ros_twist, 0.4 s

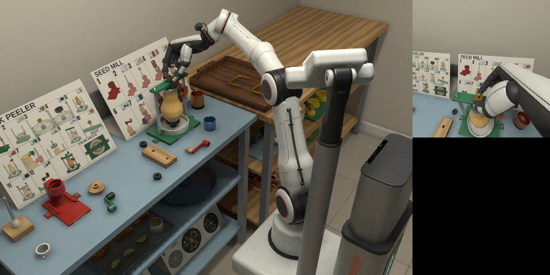R 706 -120 245, 7 58 -81, 100 -8 3, 9, tips 22 45 177, 23 86 178, 10 64 89, -15 61 79, -31 59 72. Base. Camera -325 853 985, 53 -60 -59, -77 -64 -4

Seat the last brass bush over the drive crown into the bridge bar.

twist: {linear: {x: 0.005, y: 0.004, z: 0.023}, angular: {x: 0.00, y: 0.00, z: 0.00}}
gripper: {position: 0.000}
thumb: {thumb_x: 0.000, thumb_y: 0.000, thumb_z: 0.000}
index: {index_x: 0.000, index_y: 0.000, index_z: 0.000}
middle: {middle_x: 0.000, middle_y: 0.000, middle_z: 0.000}
ring: {ring_x: 0.000, ring_y: 0.000, ring_z: 0.000}
little: {little_x: 0.000, little_y: 0.000, little_z: 0.000}
cmd_vel: {linear: {x: 0.000, y: 0.000}, angular: {z: 0.000}}
